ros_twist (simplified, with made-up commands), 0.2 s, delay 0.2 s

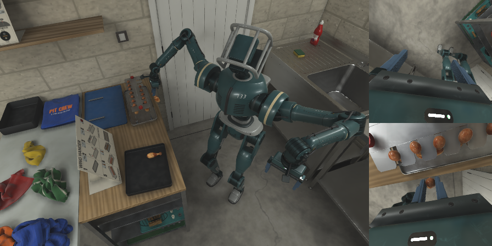R 181 -620 981, 19 -10 -98, -48 -87 -1, 23. L 351 411 1171, 0 0 -100, 0 -100 0, 110. Base. Camera 910 445 1998, -47 -49 -73, -68 74 -6

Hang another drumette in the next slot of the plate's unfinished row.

right_twist: {linear: {x: -0.123, y: -0.221, z: 0.003}, angular: {x: 0.00, y: 0.00, z: 0.00}}
right_gripper: {position: 0.021}
left_twist: {linear: {x: 0.000, y: 0.000, z: 0.000}, angular: {x: 0.00, y: 0.00, z: 0.00}}
left_gripper: {position: 0.110}
cmd_vel: {linear: {x: 0.000, y: 0.000}, angular: {z: 0.00}}
